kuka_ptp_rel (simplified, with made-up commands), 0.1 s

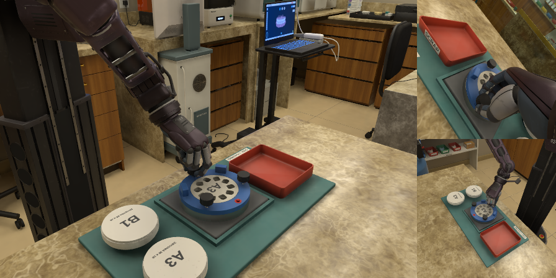R joints 98 36 -147 120 20 -56 125, 445 -154 66, -2 0 -100, 100 -6 -2, 15, tips 14 26 104, 21 53 105, 4 53 104, -8 34 53, -18 33 48. Torso joints 781. Base. Camera 699 -678 427, -34 82 -45, 92 39 0

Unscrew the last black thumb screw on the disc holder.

PTP_REL {A1 0.43, A2 2.57, A3 0.00, A4 -2.00, A5 -2.53, A6 9.36, A7 -9.54}
GRIP(0.0)
SET_thumb({thumb_x -1.1, thumb_y -3.6, thumb_z 4.0})
SET_index({index_x 0.4, index_y 1.7, index_z 1.0})
SET_middle({middle_x -0.1, middle_y 1.5, middle_z 1.7})
